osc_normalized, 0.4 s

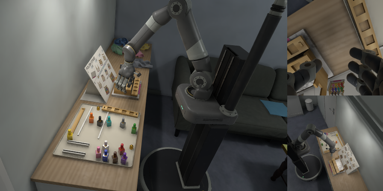R 459 -261 923, 4 0 -100, 66 75 3, 53, tips 0 -39 176, 30 37 178, 0 37 178, -30 37 178. Base. Camera 558 920 1687, -16 -81 -57, -99 10 13

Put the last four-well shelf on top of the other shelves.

[0.135, 0.569, -0.229, -0.012, -0.017, 0.584, 0.29, 0.000, 0.000, 0.000, 0.000, 0.000, 0.000, 0.000, 0.000, 0.000, 0.000, 0.000, 0.000, 0.000, 0.000, 0.000]
